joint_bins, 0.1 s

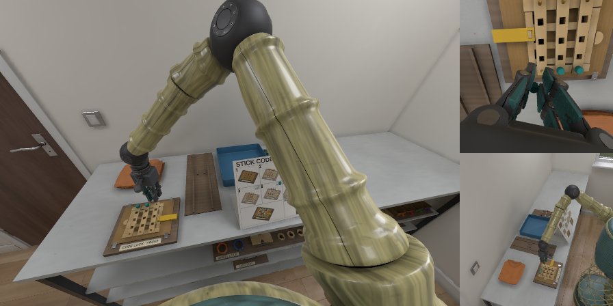R joints 131 -6 43 100 -41 -46 91, 637 181 952, 0 -1 -100, 41 91 -1, 14. Torso joints 638. Base. Camera 134 -23 1501, 77 -21 -60, -27 -96 0

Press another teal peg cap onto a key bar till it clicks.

126 125 127 127 127 130 130 0 128 128 128 128
